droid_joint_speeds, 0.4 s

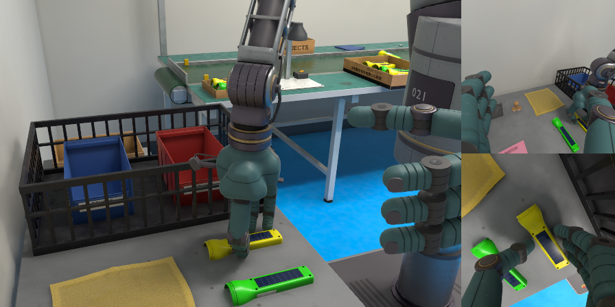R joints -15 84 6 68 139 -42 -6, 728 135 769, 0 -3 -100, -55 -83 2, 64, tips 0 -22 231, 37 47 234, 0 70 235, -37 86 235. L joints 51 43 -3 113 -83 -72 100, 685 459 1108, 89 -44 -13, -44 -90 6, 202, tips 0 120 232, 37 -117 234, 0 -117 234, -37 -117 234. Torso joints 231. Camera 1023 835 1318, -32 -85 -41, -94 34 1

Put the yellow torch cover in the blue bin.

[0.00, 0.00, 0.00, -0.01, 0.00, 0.00, 0.00, 0.72, 0.000, -0.011, 0.010, 0.000, -0.019, 0.005, 0.000, -0.035, 0.002, 0.000, 0.000, 0.000, 0.00, 0.00, 0.00, 0.00, 0.00, 0.00, 0.00, 0.00, 0.000, 0.000, 0.000, 0.000, 0.000, 0.000, 0.000, 0.000, 0.000, 0.000, 0.000, 0.000, 0.001]
